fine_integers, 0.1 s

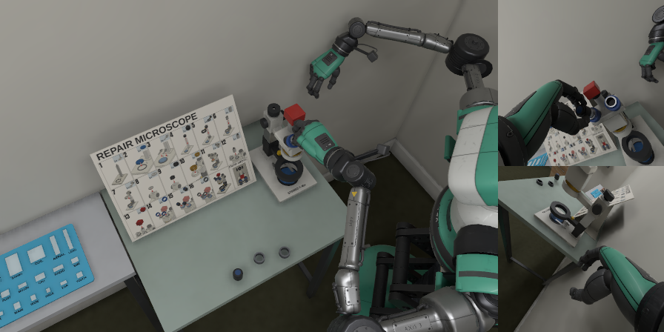R 502 -422 132, 0 0 -100, 64 77 0, 46, tips 15 16 125, 24 77 126, 6 77 125, -10 40 66, -21 39 59. L 514 -73 310, 44 -37 -82, -62 54 -57, 20, tips 15 -29 124, 23 -64 125, 6 -64 125, -10 -43 56, -22 -41 51. Base. Camera 479 617 1229, 13 -52 -84, -96 -27 2
50156,-42170,13178,-10716,-29516,-54,4569,1530,1643,12451,2390,7719,12552,605,7704,12531,-977,3969,6629,-2110,3893,5949,51366,-7325,31026,-11578,25229,-7876,2036,1530,-2891,12377,2343,-6424,12496,585,-6431,12487,-999,-4301,5594,-2175,-4145,5100,0,0,0

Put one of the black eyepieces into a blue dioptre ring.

50148,-42166,13178,-10715,-29516,-53,4558,1531,1632,12449,2395,7722,12550,602,7706,12531,-980,3976,6626,-2087,3884,5955,51496,-7361,30944,-11569,25195,-7958,579,1654,-4692,11880,2240,-5586,12260,567,-5579,12139,-1030,-4244,5615,-2137,-4145,5098,11,-10,-5
